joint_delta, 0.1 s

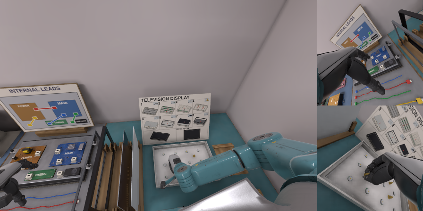R joints 32 40 -96 104 -9 -74 110, 307 -184 39, 0 0 -100, 97 -25 0, 1, tips 15 39 124, 24 58 125, 6 52 124. L joints -10 43 4 127 32 -74 23, 375 347 246, 0 0 -100, -100 0 0, 96, tips 15 12 123, 21 -106 124, 4 -106 125. Torso joints 511. Base. Head -20 45. Camera 96 -28 751, 67 -25 -70, -35 -94 0

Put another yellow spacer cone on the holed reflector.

R498499500496497503502499t501502499i500498499m500500500
